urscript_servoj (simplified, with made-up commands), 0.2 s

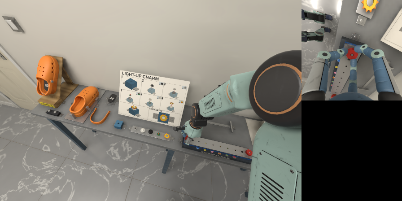R joints -14 29 119 -4 25 28, 396 106 59, 0 0 -100, 98 -18 0, 25, tips 0 -19 146, 21 4 146, -14 15 145. Torso joints 283. Base. Camera 47 230 730, 63 17 -76, 26 -97 0
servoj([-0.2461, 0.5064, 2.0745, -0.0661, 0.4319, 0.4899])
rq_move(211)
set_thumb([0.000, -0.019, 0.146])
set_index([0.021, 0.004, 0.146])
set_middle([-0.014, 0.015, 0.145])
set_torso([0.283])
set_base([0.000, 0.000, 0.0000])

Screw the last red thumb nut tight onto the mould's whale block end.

servoj([-0.2443, 0.5040, 2.0755, -0.0695, 0.4321, 1.0102])
rq_move(237)
set_thumb([0.000, -0.006, 0.139])
set_index([-0.004, 0.005, 0.136])
set_middle([-0.002, -0.003, 0.136])
set_base([0.000, 0.000, 0.0001])
